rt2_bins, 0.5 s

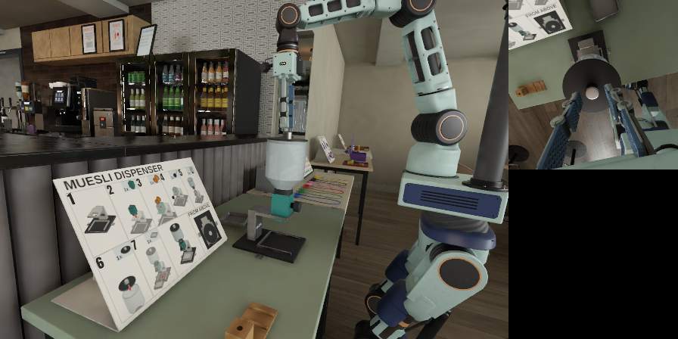R 414 267 402, -7 -1 -100, 17 -99 0, 44. Base. Camera 82 965 383, 52 -83 -17, -84 -54 5

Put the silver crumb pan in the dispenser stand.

0 172 89 123 148 114 187 173 128 128 128
